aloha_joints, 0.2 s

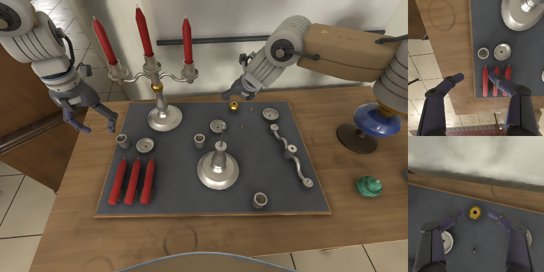R joints 90 12 -96 68 -59 -22 -139, 594 -119 78, 52 10 -85, 19 -98 0, 46, tips 0 -32 146, 0 31 146. L joints 120 32 -120 101 -71 20 -113, 410 270 140, 0 0 -100, 0 -100 0, 46, tips 0 32 146, 0 -31 146. Torso joints 450. Base. Head -1 54. Camera 101 0 529, 59 -1 -81, -1 -100 0
[2.102, 0.552, -2.102, 1.769, -1.238, 0.357, -1.977, 0.37, 0.000, 0.032, 0.146, 0.000, -0.031, 0.146, 1.568, 0.212, -1.679, 1.189, -1.034, -0.381, -2.432, 0.37, 0.000, -0.032, 0.146, 0.000, 0.031, 0.146, 0.450, 0.000, 0.000, 0.000, -0.012, 0.937]

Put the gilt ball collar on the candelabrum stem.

[2.101, 0.552, -2.102, 1.768, -1.238, 0.358, -1.977, 0.37, 0.000, 0.032, 0.146, 0.000, -0.031, 0.146, 1.567, 0.210, -1.680, 1.186, -1.030, -0.381, -2.434, 0.37, 0.000, -0.032, 0.146, 0.000, 0.032, 0.146, 0.450, 0.000, 0.000, 0.000, -0.012, 0.937]
